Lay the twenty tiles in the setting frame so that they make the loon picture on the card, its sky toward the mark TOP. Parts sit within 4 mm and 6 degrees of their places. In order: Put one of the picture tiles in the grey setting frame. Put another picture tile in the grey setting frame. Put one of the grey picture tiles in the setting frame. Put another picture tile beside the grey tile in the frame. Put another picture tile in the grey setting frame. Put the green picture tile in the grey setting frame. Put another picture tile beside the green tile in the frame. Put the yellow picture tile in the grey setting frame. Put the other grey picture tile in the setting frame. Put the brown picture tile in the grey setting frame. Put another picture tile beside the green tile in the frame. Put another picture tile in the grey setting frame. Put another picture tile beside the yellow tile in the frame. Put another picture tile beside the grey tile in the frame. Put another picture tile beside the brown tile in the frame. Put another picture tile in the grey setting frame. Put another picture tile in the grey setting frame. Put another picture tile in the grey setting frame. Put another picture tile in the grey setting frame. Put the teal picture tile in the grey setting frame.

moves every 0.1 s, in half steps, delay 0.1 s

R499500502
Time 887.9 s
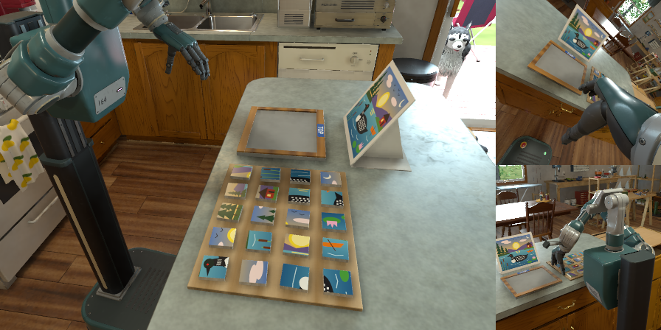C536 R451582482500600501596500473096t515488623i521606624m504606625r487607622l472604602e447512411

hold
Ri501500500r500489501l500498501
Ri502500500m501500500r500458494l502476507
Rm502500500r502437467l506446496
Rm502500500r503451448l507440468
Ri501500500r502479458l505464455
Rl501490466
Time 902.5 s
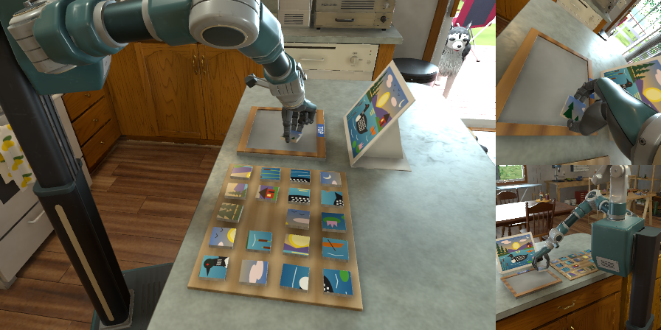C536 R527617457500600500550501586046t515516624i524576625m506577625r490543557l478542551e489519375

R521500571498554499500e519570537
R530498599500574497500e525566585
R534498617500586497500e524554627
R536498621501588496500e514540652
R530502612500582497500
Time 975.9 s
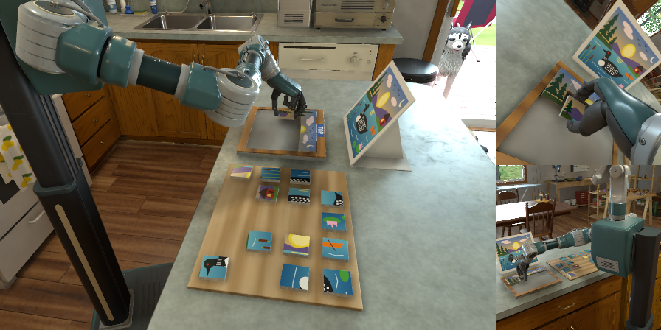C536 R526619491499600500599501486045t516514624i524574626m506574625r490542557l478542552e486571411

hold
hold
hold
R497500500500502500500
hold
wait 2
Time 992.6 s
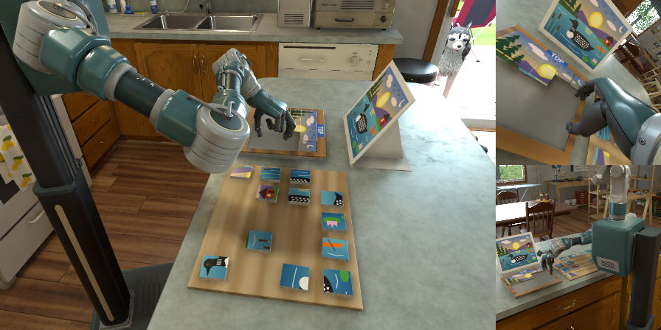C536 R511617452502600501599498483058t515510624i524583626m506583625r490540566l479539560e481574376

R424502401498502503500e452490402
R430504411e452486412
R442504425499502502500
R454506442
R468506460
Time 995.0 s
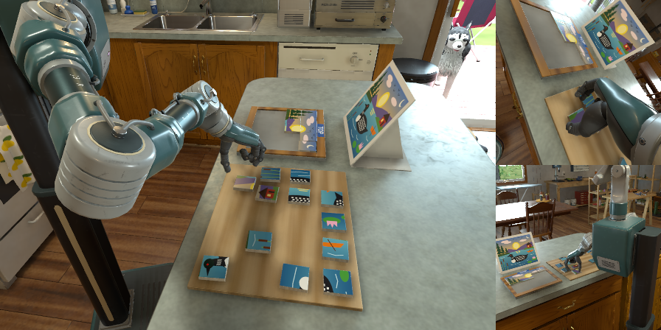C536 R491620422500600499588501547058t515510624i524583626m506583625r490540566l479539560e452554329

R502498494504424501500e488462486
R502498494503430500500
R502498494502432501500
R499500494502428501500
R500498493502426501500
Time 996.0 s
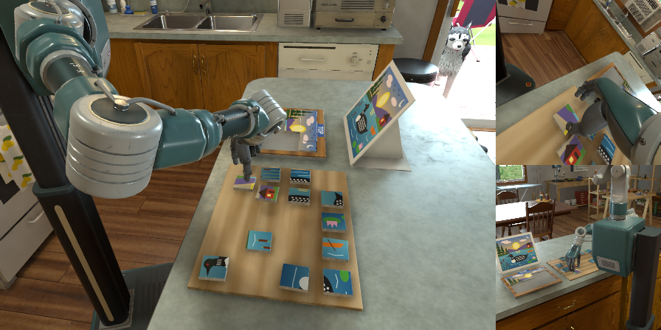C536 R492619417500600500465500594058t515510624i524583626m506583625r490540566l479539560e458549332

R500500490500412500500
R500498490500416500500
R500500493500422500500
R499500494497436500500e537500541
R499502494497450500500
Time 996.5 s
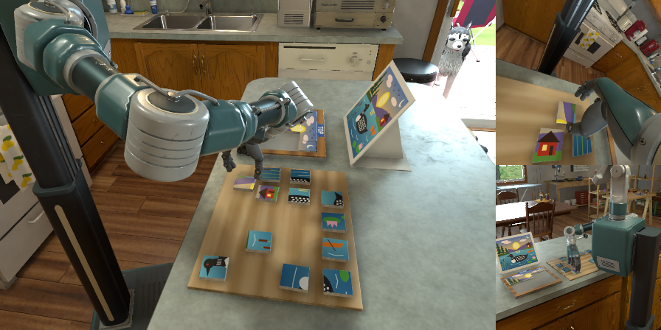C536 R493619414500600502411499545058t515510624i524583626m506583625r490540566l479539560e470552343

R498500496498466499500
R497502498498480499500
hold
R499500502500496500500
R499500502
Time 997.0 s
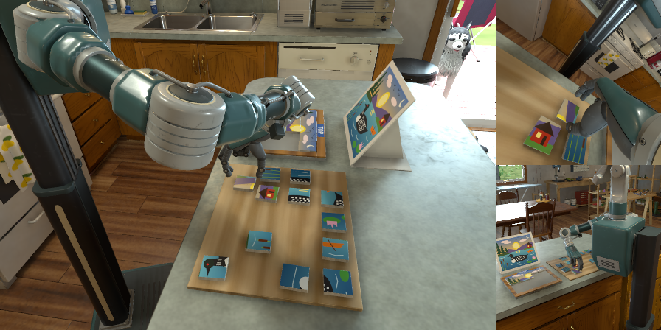C536 R493620413500600500402500519058t515510624i524583626m506583625r490540566l479539560e474551348

hold
hold
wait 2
R500512507
R500524513497502500500
R499530512
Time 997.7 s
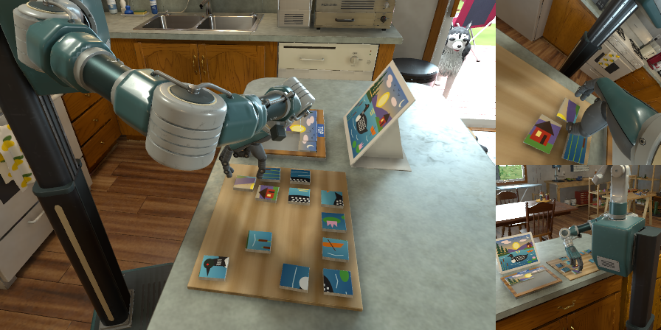C536 R493621414500600501402500518058t515510624i524583626m506583625r490540566l479539560e475552349

R498526506
R499520502
R497512500
hold
hold
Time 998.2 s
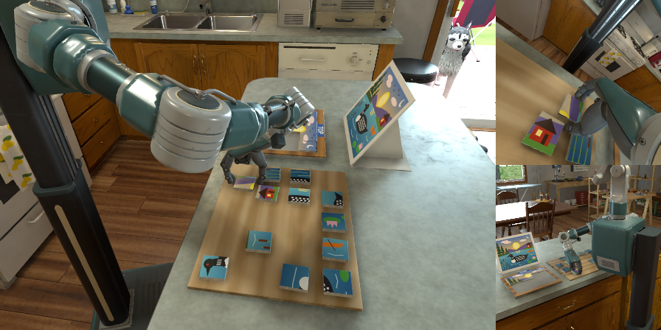C536 R494626415499600500402500519058t515510624i524583626m506583625r490540566l479539560e476555351

R499504502
hold
Rt499501500
Rt499506500i500495500m500494500
Rt499512500i500489500m500489500
Ri500488500m500488500
Rt500512500i500494500m500495500
Rt500502500i499499500m500500499
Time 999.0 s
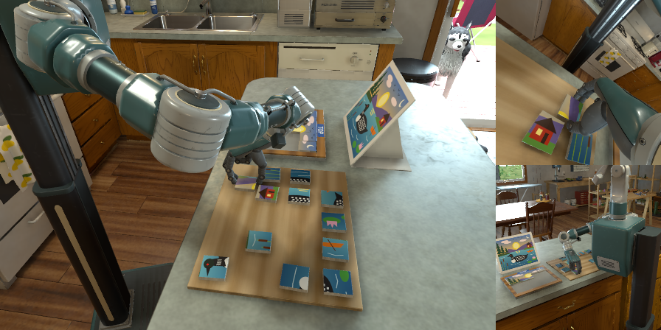C536 R494626415500600500402500519046t515513625i524574626m506575626r490540566l479539560e476555351

Rt500507499i499497499m500498499r500500498l500500498
Rt500508499i499496499m500497499r500500497
Rt500510499i500495499m500496500r500500497l501500497
R496500502r500500497
R494494501r500500497l501500498
R497486500m500497499r500500497l500500498
R497474500
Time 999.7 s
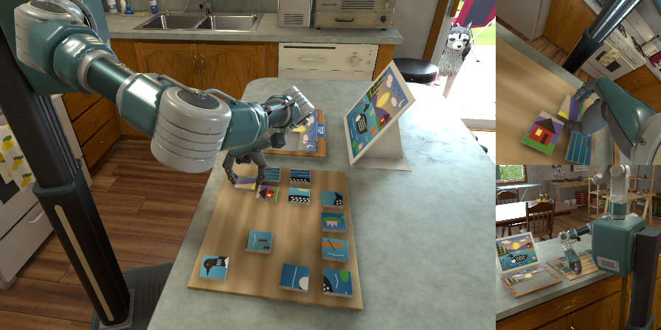C536 R494626415500600499402500519046t515514624i524574626m506574626r490540562l479539556e476555351

R498468503500502500500r500501497l500500498
R499466504500508500500
R503470510500520500500e496484489
R506476512500534500500t501510499r500501498l500501499e494486488
R510486520500552500500e484492478
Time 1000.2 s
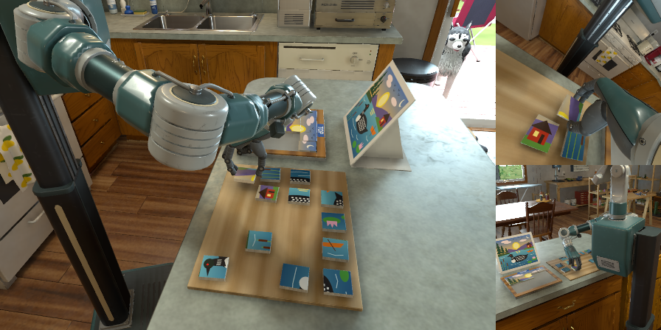C536 R494620415499600500403500522046t515514624i524574626m507575625r490541558l479539553e475552349

R513494525498570499500e478498473
R517498531498584499500t501509499i499495499r499501499l500501499e475500470
R517498533500588497500e470500467
R517500533500590497500e468496466
R518500532500588497500e472494471
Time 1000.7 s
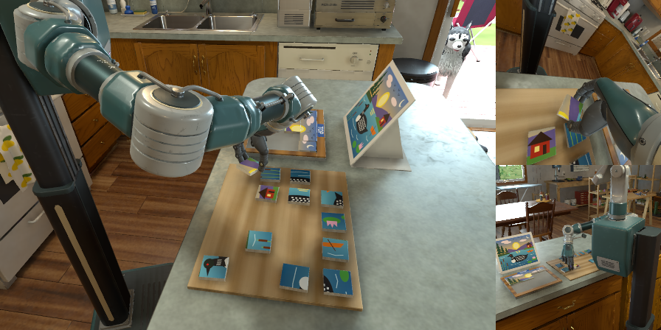C536 R498617422499600499435500576045t515514624i524574625m507575625r490542556l478541552e470551343

R518500532501588498500e474490472
R517500533501590498500
R517498531500586497500
R515498529500578497500
R514500528500574497500
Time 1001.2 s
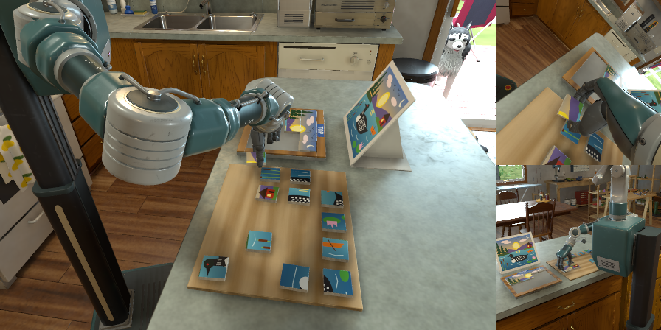C536 R503617429499600500506500600045t515514624i524574625m507575625r490542556l478541552e465548337

R514500528498572499500
R514500528498572499500
R515500529500578497500
R516498532500584497500
R517498533500588497500
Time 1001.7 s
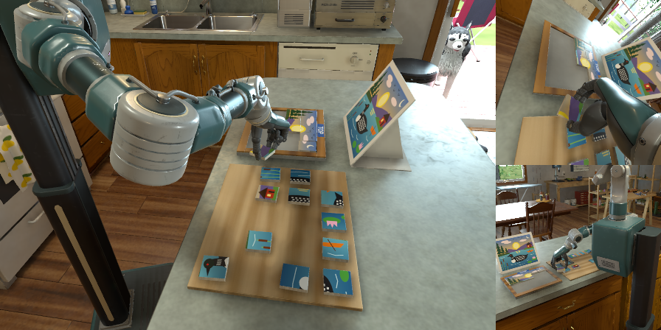C536 R508618436499600500565501576045t515514624i524574625m507575625r490542556l478541552e467551340

R519498535497590498500
R520500533497590498500
R520498533497590498500
R517498533497590498500
R516498532497590498500e539538611
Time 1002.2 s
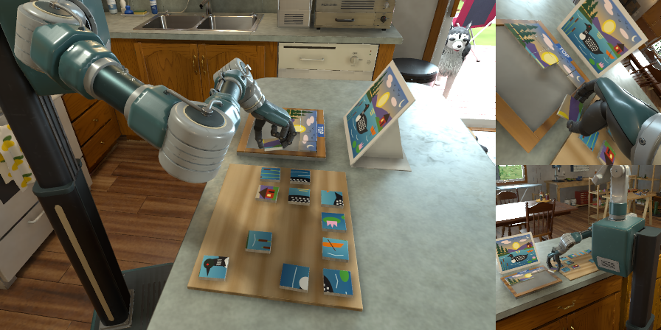C536 R513617444499600501600501509045t515514624i524574625m507575625r490542556l478541552e477564358

R516500532498590499500e530534612
R516500532497588500500e525526612
R516500532497588500500e529500610
R517498533497588500500e539452606
R518498532498590499500e540424602
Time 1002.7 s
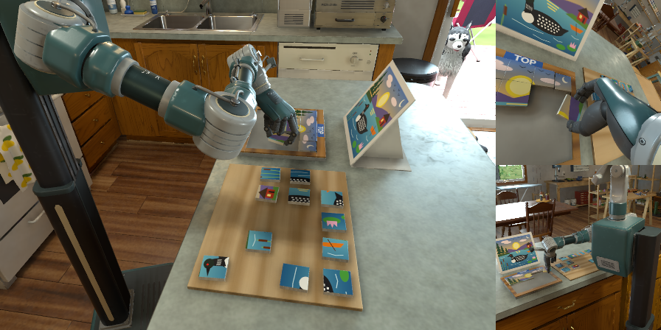C536 R517617451500600501582501443045t515514624i524574625m507575625r490542556l478541552e485571385

R520496530498590499500e530422602
R518498529498584499500e515446592
R516498528498576499500e504466584
R510502523500564500500e498482569
R507504518500550500500t502509499m499496499e496484555
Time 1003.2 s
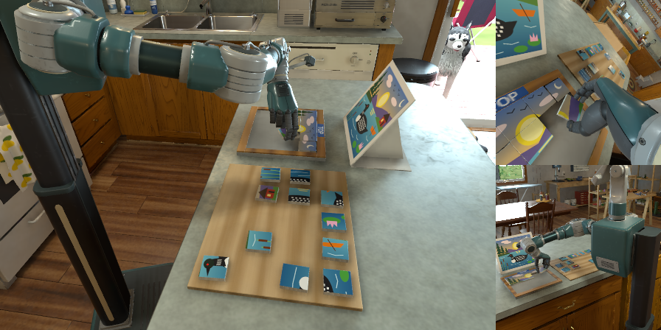C536 R523618459500600500513500401045t515514624i524574625m507575625r490542556l478541552e491556409

R503506512500534500500e495490539
R502504507500520500500e496494525
R500502503501510498500
R499500502e501492508
Re503486510
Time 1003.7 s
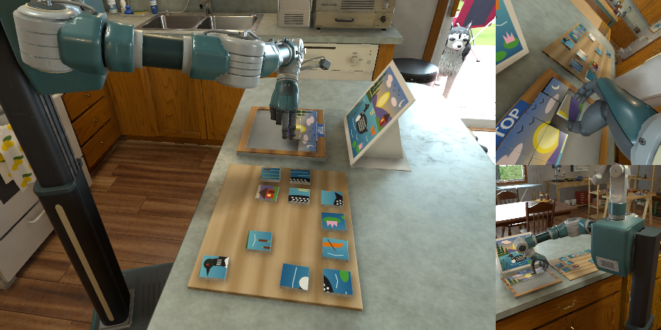C536 R525619462500600500485500401045t516514624i524574625m506574625r490542556l478541552e491553417

hold
hold
Rt499509499
hold
hold
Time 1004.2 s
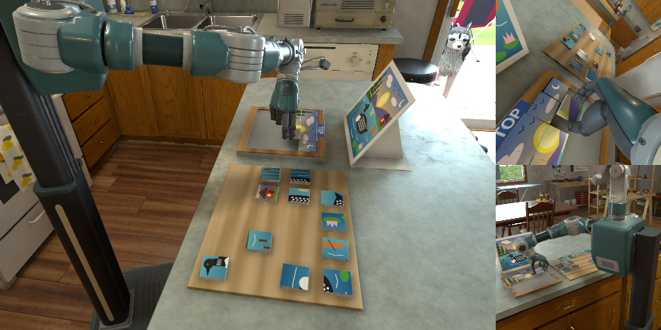C536 R525619462500600500485500401045t516514624i524574625m506574625r490542556l478541552e491551417

hold
R496500502
R493506502500498500500
R490514503
R492520501498498499500
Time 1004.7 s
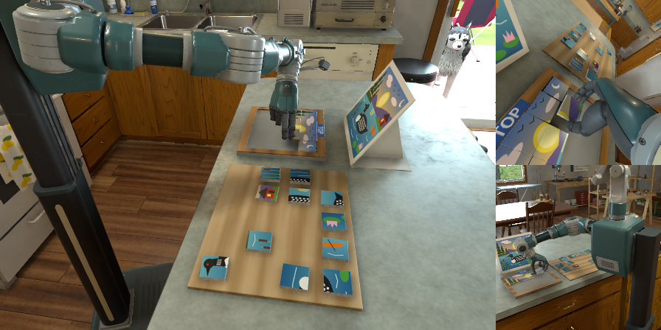C536 R524620462500600500485500401045t515514624i524574625m506574625r490542556l478541552e491552417

R496520502498498499500
R502514501
R504506501
R503506500
R500508500
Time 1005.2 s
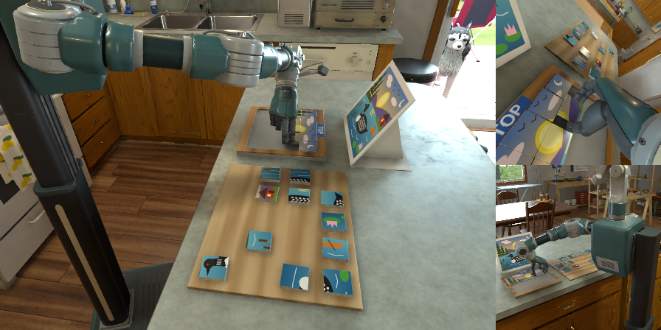C536 R525624462500600500486500401045t515514624i524574625m506574625r490542556l478541552e490554418

hold
R497502500500500500500
R497500500
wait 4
R496500499
hold
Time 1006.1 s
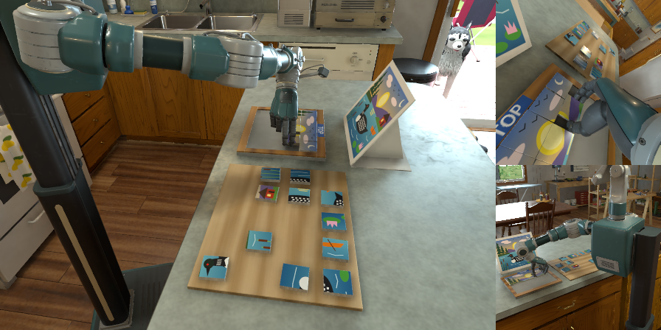C536 R525625462500600500486500401045t515514624i524574625m506574625r490542556l478541552e490554419

hold
hold
R497500500503500500500t500505500i500498500m500498500
R498498499506500499500t499500500i500499500m500499500
R504494495514504498500t500499500i500501500m500501500
R509492495522508497500t500499500i500502500m500502500
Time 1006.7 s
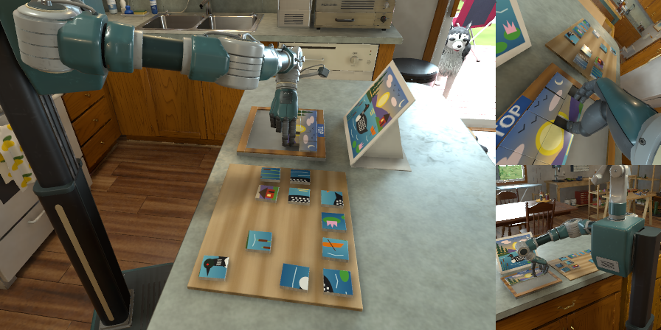C536 R525625462500600502486502401047t515513624i524574625m506574625r490542556l478541552e490554417

R508490496522508497500t501498500i500503500m500503500
R503492502517506498500t500496500i500507500m500507500r500499502l500500502
R499496514t500497500i500507500m500507500r500499504l500499504
R499498524t500499500l500499503
R501500528501500498500t500501500r500499506l501498503
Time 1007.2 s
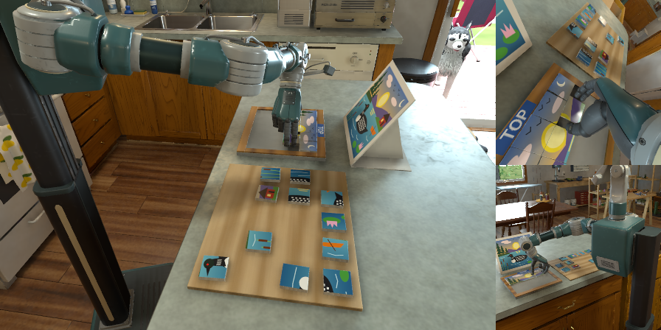C536 R527623463503599517481517403058t515509624i524582625m506582625r490541559l478540554e492554409

R502498524l501499504
R501500516m501500500r500499505
R500500507r500500502
R498500503r500500501l501500501
R498498503
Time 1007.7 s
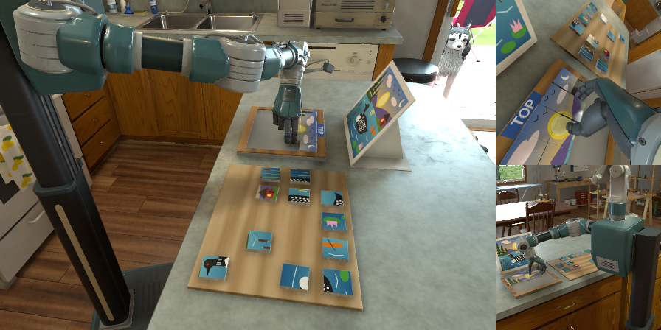C536 R528624467503598517481517403058t515510624i524583625m507584625r490540565l478539559e491554414

hold
hold
hold
R497496498
R495492494
R495480494494494501500
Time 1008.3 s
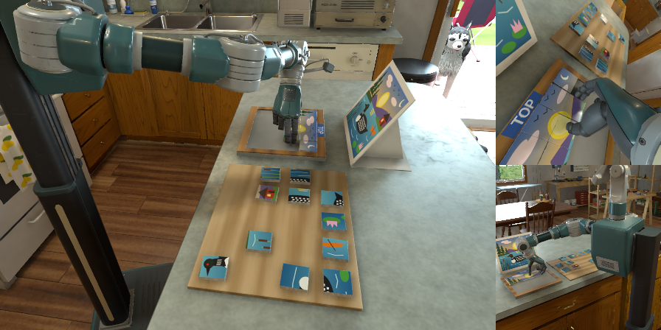C536 R528623467503598517481517403058t515510624i524583625m507584625r490540566l479539559e491554414

R495470494490486503500
R495470491486472502500
R492478484487458500500e507474488
R490488474488438499500e510470467
R487494465488422499500
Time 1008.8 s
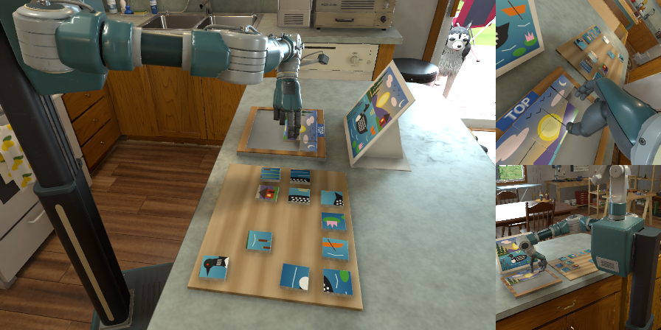C536 R527618464500600510499510400058t515510624i524583625m507584625r490540566l479539559e492550413

R483500459487414497500
R483500459488412496500
R485500461494412498500e501466420
R485500461498412499500e497460409
R483500459500414500500e490460401
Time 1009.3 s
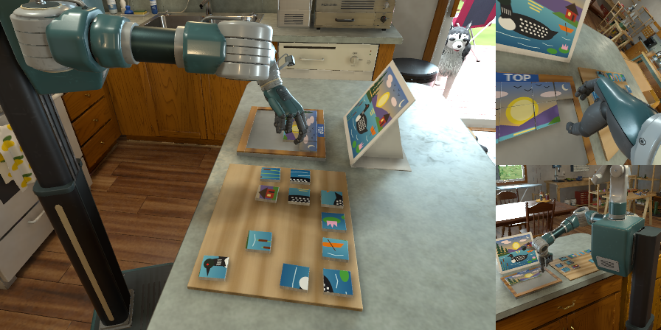C536 R523617453500600500572500431058t515510624i524583625m507584625r490540566l479539559e494542396

R483500459502414501500e482472395
R485496461502414501500e473474391
R483500459502412501500e463476391
R482502461500412500500e456480393
R485500461502412501500e450480401
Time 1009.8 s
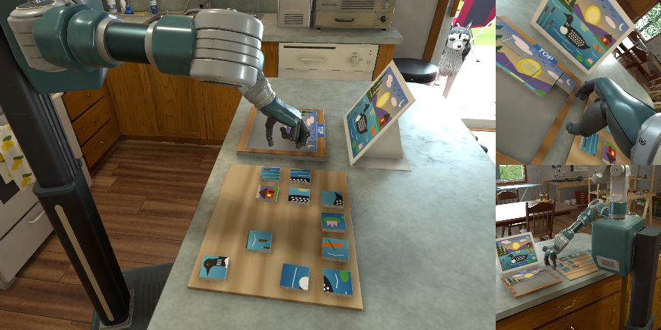C536 R520617442500600500600500501058t515510624i524583625m507584625r490540566l479539559e488534370

R485498461502412501500e443488400
R485500461502414501500e445490417
R486502462500418503500e457474441
R488500466500422503500e476446476
R492498474502438501500e494430508
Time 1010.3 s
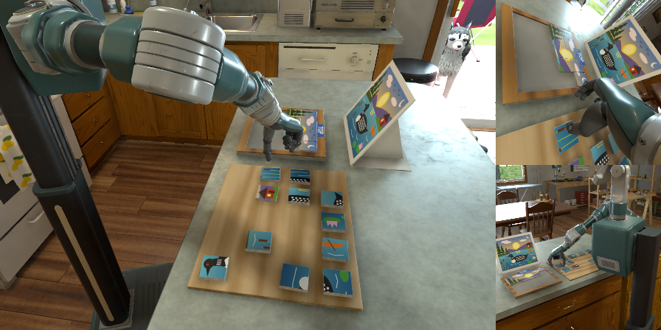C536 R516618432499600499572501569058t515510624i524583625m507584625r490540566l479539559e476529348

R495498481503456500500e503438522
R497496485500470500500e502460517
R495498486500474500500e497488500
R493500490500472500500
R492502491500472500500
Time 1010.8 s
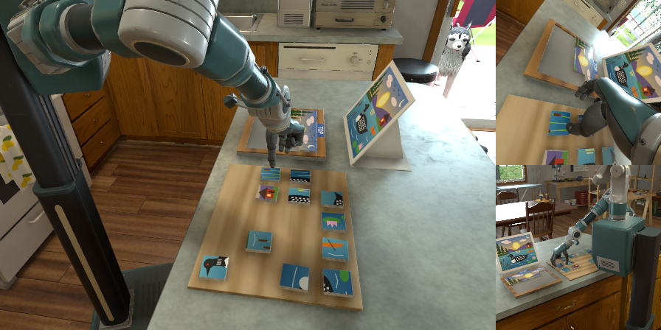C536 R515617428500600500546500589058t515510624i524583625m507584625r490540566l479539559e475517350

R490500487500464500500e474576452
R489498479500450500500e468592450
R486498469502436501500
R484498465502424501500
R484498465502414501500
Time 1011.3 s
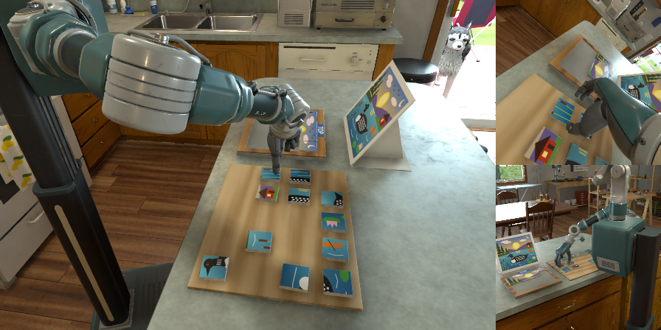C536 R513617422500600500511500599058t515510624i524583625m507584625r490540566l479539559e469533340

R485498463500410500500e518518519
R485498463500410500500e525508527
R485500461500410500500
R485502461500412500500
R486502462500416500500e527502534
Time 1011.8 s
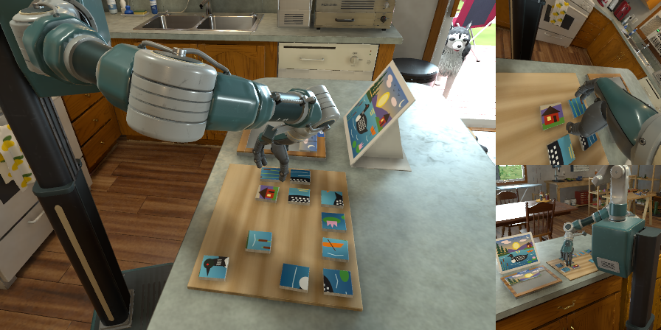C536 R510617411500600501433499575058t515510624i524583625m507584625r490540566l479539559e473539344

R486504466497424500500e526498532
R489506471497438500500e522494530
R491508478497452500500
R495508486498468499500
R493510492497480500500
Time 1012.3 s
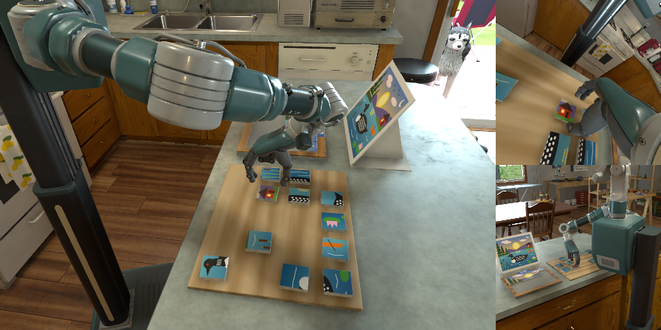C536 R507619404499600501404499528058t515510624i524583625m507584625r490540566l479539559e478538350

hold
R497500500498496499500
hold
hold
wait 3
R496512502
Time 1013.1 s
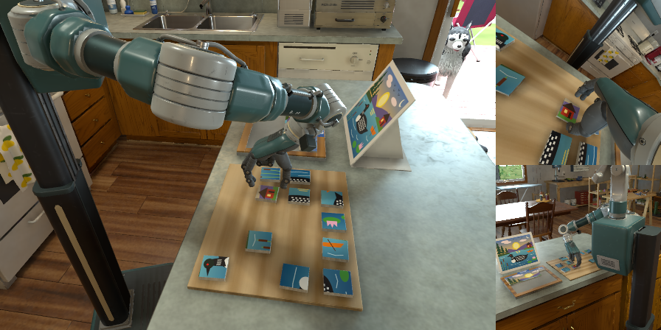C536 R507620403500600500402500522058t515510624i524583625m507584625r490540566l479539559e478539351

R496524502
R496532502
R499528502
R497520500
R496510502
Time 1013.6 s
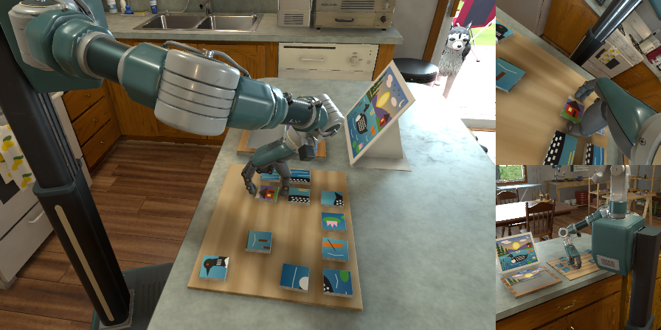C536 R507626403500600500403500522058t515510624i524583625m507584625r490540566l479539559e479542353

R496504502
hold
Rm499500500
Rt500501500
hold
Rt500506500i500494500m500495500
Rt500511500i500489500m500489500
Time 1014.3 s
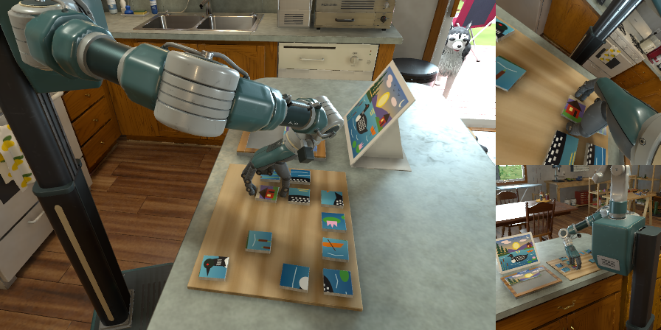C536 R507626403500600500403500522058t515510624i524583625m506583625r490540566l479539559e479542353

Rt500512500i500488500m500488500
Rt500512500i500495500m500495500
R497504500500500503500t500502500i500499500m500501500
R497504500t500507499i499498499m500499499r500500498l500500499
Rt501508499i499496499m500497499r500500497l500500497
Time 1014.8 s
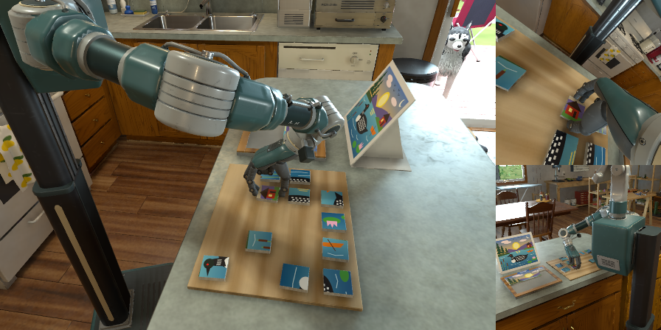C536 R507626403500600500403500522047t515514625i524576626m506576625r490540566l479539559e479542353

Rt501509499i499494499m500495499l501500497
R494500501r500500497
R494494501r500500497l501501498
R496486502i500496499l500500498
R498474503r500500497l500500498
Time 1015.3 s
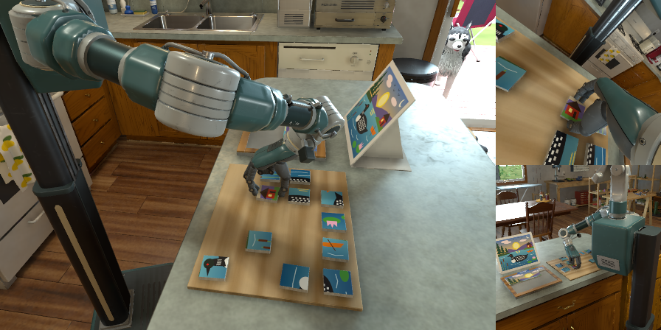C536 R507626403500600500403500522046t515514624i523574625m506575625r490540561l479539556e479542353

R498468503500504500500l500500498
R498466506500508500500e495484491
R500468513500518500500r500501498l500501499e495486491
R504476521500532500500e493492490
R506486532498552499500e491496488
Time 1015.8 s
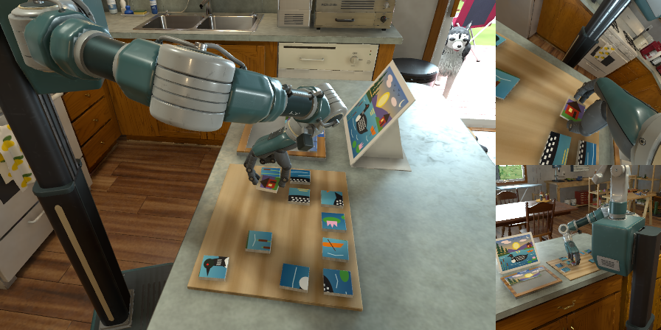C536 R507619404499600500405499531046t515514624i524575625m506575625r490540558l478540553e478539351

R508494542498570499500t500509499i500496500r500501499l500501499e485498481
R509498550498582499500e480500474
R511500551500588500500e478504473
R511498551501588498500e476498472
R511498551500588497500e480494477
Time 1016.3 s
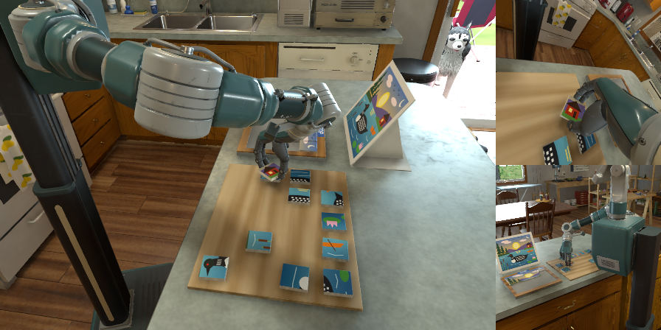C536 R511617415499600500443500582046t515514624i524575626m506575625r490542557l478541552e474539346

R510502553500588497500e483486479
R511500554500588497500
R509500547500578497500e500468503
R508496539501562498500e510458513
R505498529501548498500
